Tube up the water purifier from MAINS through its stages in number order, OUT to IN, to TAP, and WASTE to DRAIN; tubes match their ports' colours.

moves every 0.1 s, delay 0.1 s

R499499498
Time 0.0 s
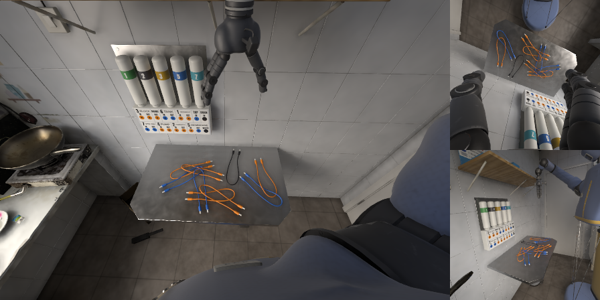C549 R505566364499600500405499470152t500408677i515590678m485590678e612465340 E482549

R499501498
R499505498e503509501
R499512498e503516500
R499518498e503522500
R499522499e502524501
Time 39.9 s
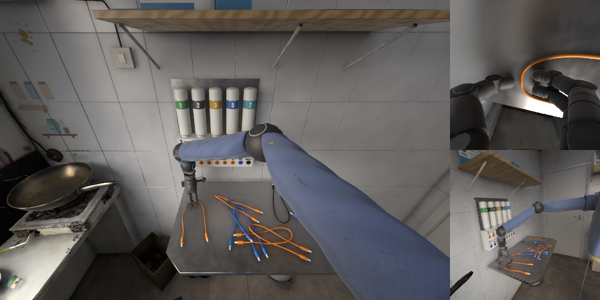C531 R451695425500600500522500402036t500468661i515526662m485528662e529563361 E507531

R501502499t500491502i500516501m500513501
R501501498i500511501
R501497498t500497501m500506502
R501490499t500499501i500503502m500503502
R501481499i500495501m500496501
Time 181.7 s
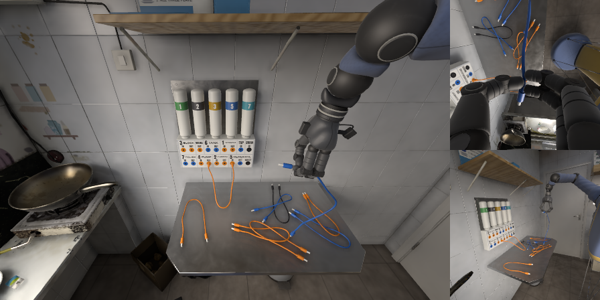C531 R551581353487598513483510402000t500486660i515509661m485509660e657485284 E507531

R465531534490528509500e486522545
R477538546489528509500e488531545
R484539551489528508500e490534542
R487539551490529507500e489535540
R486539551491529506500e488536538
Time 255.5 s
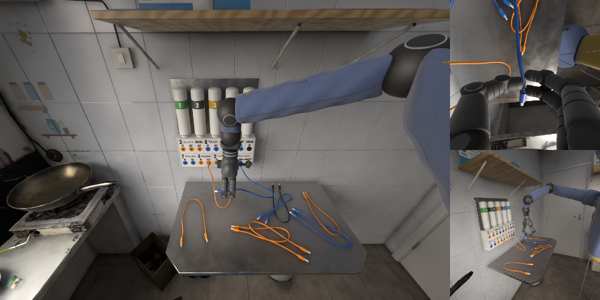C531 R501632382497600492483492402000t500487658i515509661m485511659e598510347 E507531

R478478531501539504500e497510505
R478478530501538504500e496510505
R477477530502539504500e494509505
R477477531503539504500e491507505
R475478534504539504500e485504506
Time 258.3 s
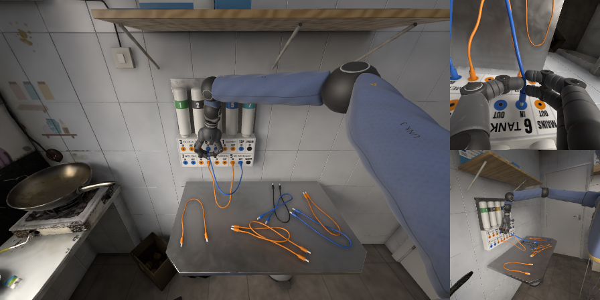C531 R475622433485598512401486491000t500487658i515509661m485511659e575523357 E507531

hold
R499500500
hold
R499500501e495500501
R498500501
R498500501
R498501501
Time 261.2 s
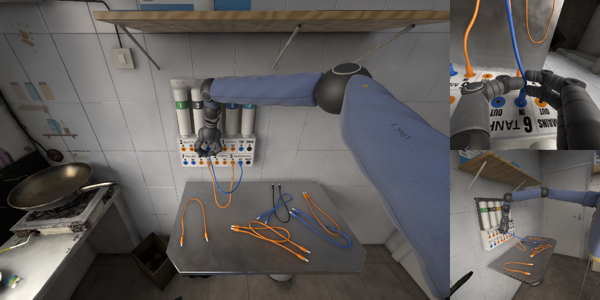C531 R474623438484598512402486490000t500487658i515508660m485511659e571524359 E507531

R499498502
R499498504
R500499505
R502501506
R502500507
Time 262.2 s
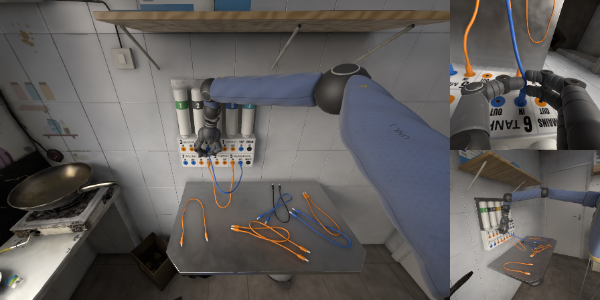C531 R474623439484598512402486490000t500488658i515508660m485512659e571524359 E507531

hold
R501499504
R501499501
Rt500501499i500499499m500499500
Rt500497500i500504500m500502501
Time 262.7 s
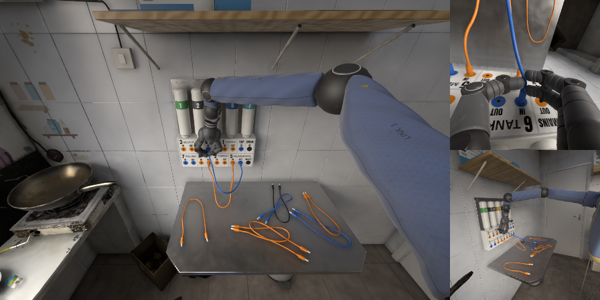C531 R475623438484598513402486490000t500488658i515508660m485512659e572524358 E507531

Rt500495500i500507500m500504501
R499499501i500507500m500505501
Ri500505499
R499499501i500503499m500504501
Ri500501499
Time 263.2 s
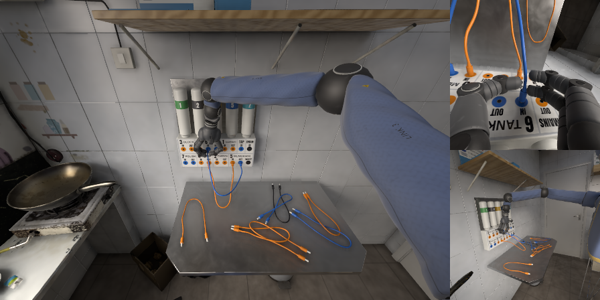C531 R475623438484598513401486491010t500483658i515516660m485515660e572524358 E507531

R499498498501499499500i500499500m500500501
R499498497504497494500m500499500
R499499496509493488500
R498499496511489484500
R499499497512486483500e470478495
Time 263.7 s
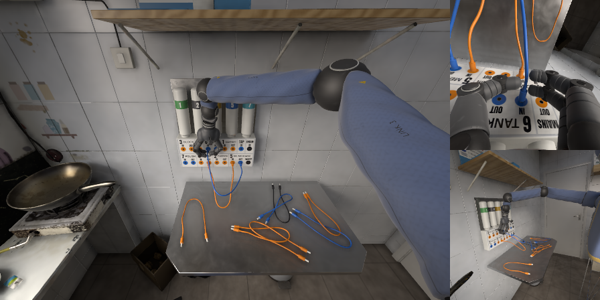C531 R475624438492598518401494485011t500482658i515516660m485516660e568520357 E507531

R500500499509482484500
R501500500506479486500
R501499500503482489500
R501499500501488493500
R500499500500493496500
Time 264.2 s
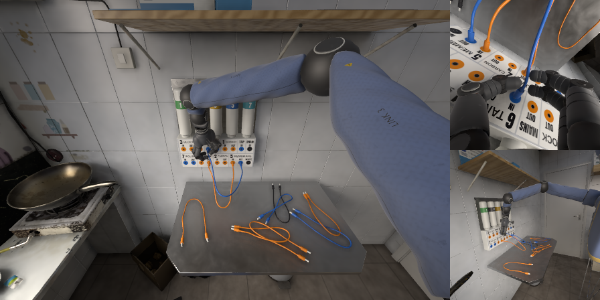C531 R476624438509594532413523456011t500482658i515516660m485516660e557511355 E507531

hold
R499499499500500500500
hold
hold
R499499499t500504500i500495500m500496500
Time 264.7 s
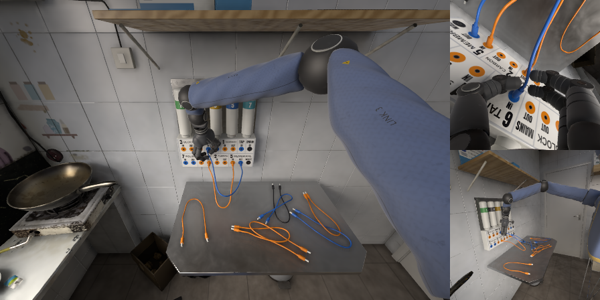C531 R476624438510594532417526451011t500482658i515517660m485516660e556510354 E507531

R498498499m500495500
R498498502t500504500i500495500m500495500
R499498505t500504501i500494500m500495500
R499499507m500495500
R499499508t500504500i500500499m500495500
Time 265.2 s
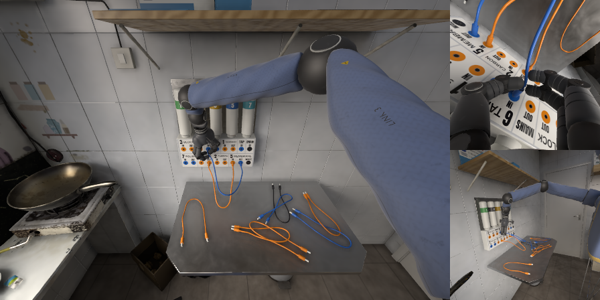C531 R476623439510594532417526451002t500487658i515513661m485511660e555510354 E507531

R499499509t500500499i500498498m500499499
R499499510t500502498i500495498m500496498
R500500511
R501500511
R501500508
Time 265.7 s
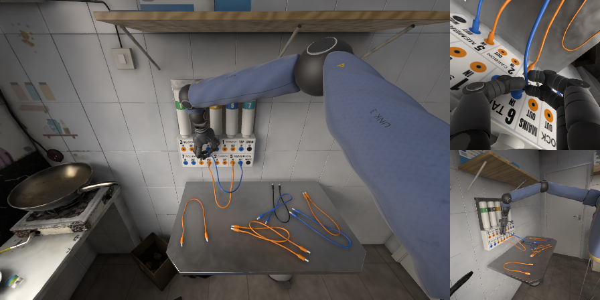C531 R476623442510594532417526451000t500490657i515512660m485511660e554512356 E507531

R502500509
hold
hold
hold
R500502505
R499503503t500502499i500495498m500493498
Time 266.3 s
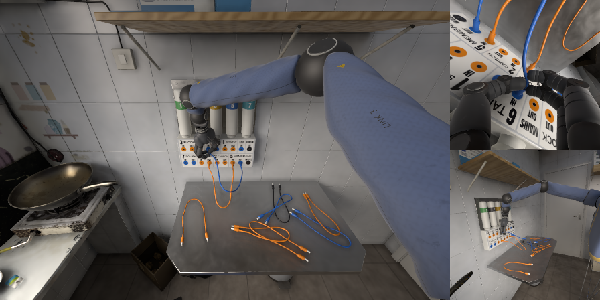C531 R476623443509594533417526450000t500490657i515512660m485512660e554512356 E507531

R499503505
R499503508t500501500i500496499m500495499
R500501509
R501501510
R502501510t500502500m500494499
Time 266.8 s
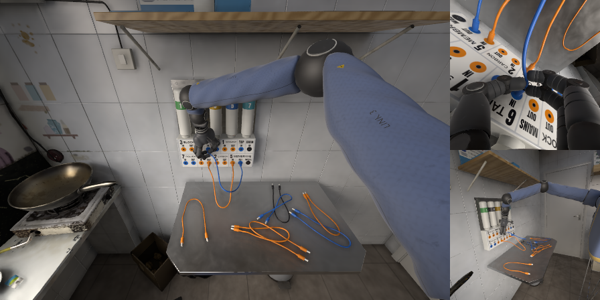C531 R476624443509594533417526451000t500490656i515511659m485512660e554512356 E507531

R502502510e496502500
R501504510t500502499i500495499m500492498
R500504510
R500503510
R500502511t500504499i500494498m500491498
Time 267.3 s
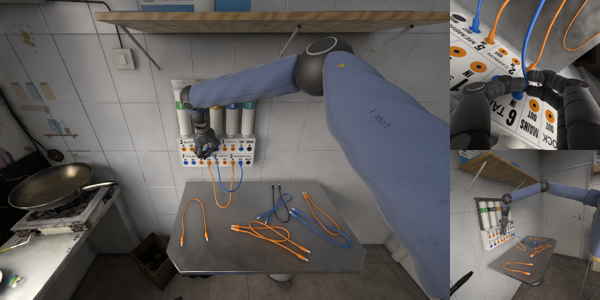C531 R476624443509594533417526450000t500491656i515511659m485512659e554511356 E507531

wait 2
Rt500505498i500493498m500490497
hold
R500501508
R499500502t500506497i500492497m500489496
R499499497t500505497
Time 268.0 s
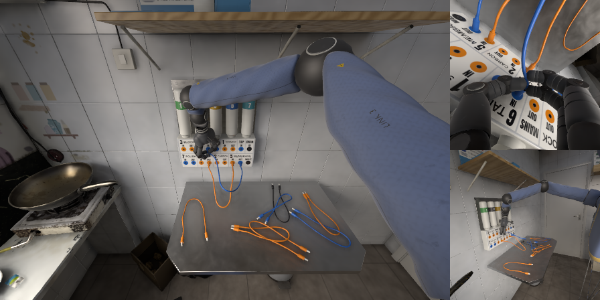C531 R476624443509594534417526450000t500491656i515511659m485512659e554511356 E507531

R499499497t500500499i500498498m500495498
Rt500492502i500506501m500505500
Rt500488503i500510501m500510501
Rt500488503i500509501m500511501
Rt500494501i500506501m500506501
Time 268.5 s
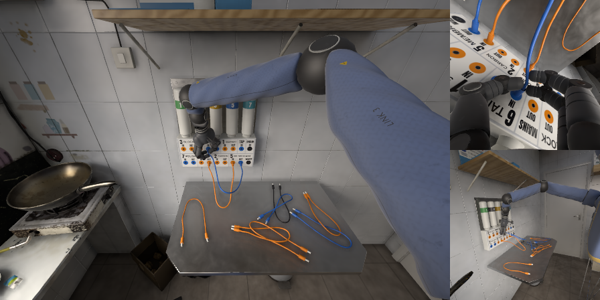C531 R476623441510594533417526451009t500484658i515517659m485515659e555510354 E507531

Ri500504501
hold
R499494495i500499500
R500483486
R499472474i500498500
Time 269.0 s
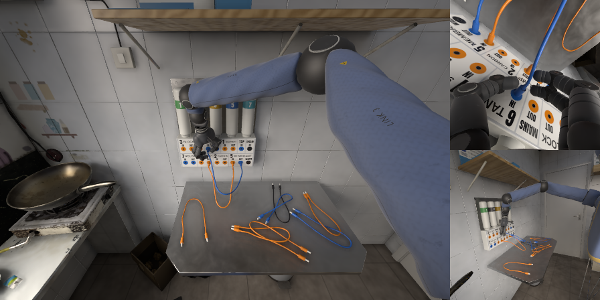C531 R476623440510594532417526451021t500478659i515523660m485521660e555510354 E507531

R496469458e512477490
R492473447500496500500i500499500e511470486
R487483441498486500500e513465482
R484492443496475500500e518473485
R483498449495467500500e524486491
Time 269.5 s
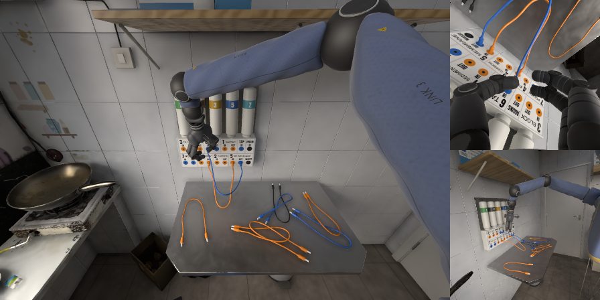C531 R473610419506594534421526444020t500478659i515521660m485521660e562495347 E507531

R483502456494464501500e525496495
R482503459494463500500e525507501
R481503459494462500500
R481504460494461499500
R481506460495462498500
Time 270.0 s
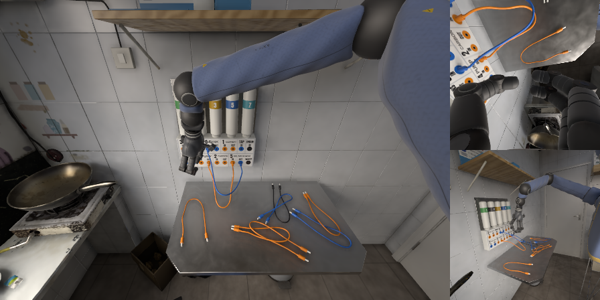C531 R464611394488596524472520406020t500478659i515521660m485521660e573491344 E507531

R481511460495462498500e497503502
R483517464495462498500e491505504
R485524468496462497500e485508506
R486530472496462497500e478510508
R487534475497462496500
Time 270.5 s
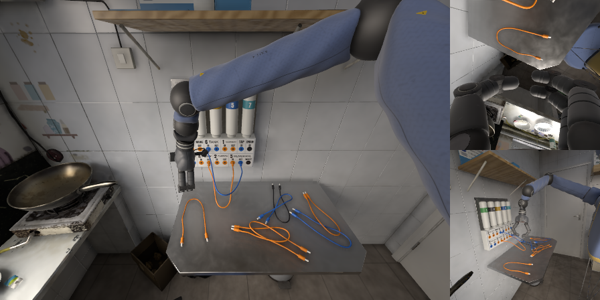C531 R454620373482598504547512412020t500478659i515521660m485521660e567493346 E507531

R489536479498463496500
R490538481499463496500
R491539484499462496500e459509504
R494541487500463496500e455508502
R495544491501465496500e455511502
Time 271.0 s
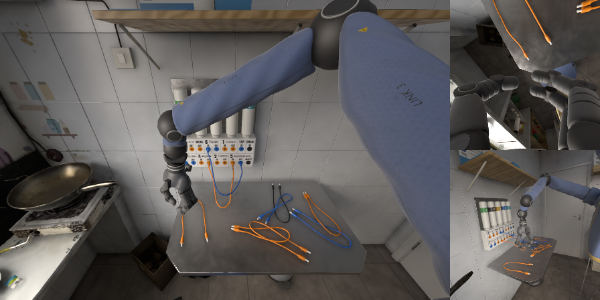C531 R450638364491599492590505457020t500478659i515521660m485521660e551496348 E507531

R497551495501470497500e458521505
R498553498501478498500e468528508
R499543499501488499500e486536513
R500527499e502535515
R501512499
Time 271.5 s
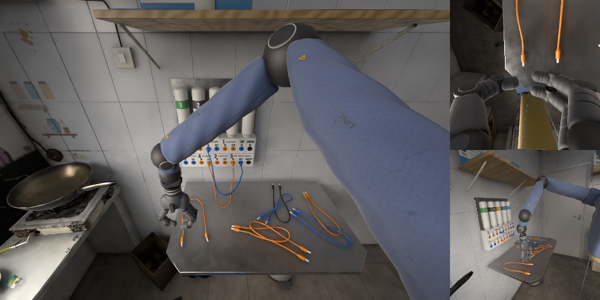C531 R449665361501600491600500504020t500478659i515521660m485521660e535511353 E507531

R500503498
hold
hold
R498511506500499500500e505524509
R496525514500498500500e508546516
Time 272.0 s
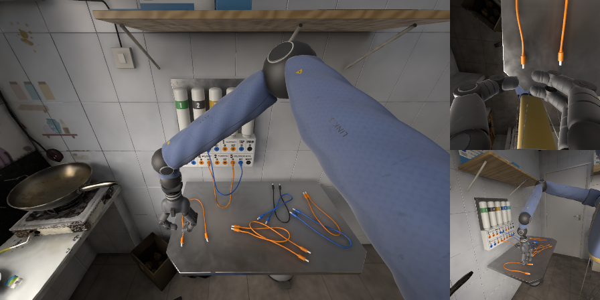C531 R449668361500600491600500503020t500478659i515521660m485521660e534513354 E507531

R496534517500497500500e505553516
R495535518501496500500e501551513
R495535515501496500500e499548510
R496534512501497500500e500548508
R497528507501498500500e503541506
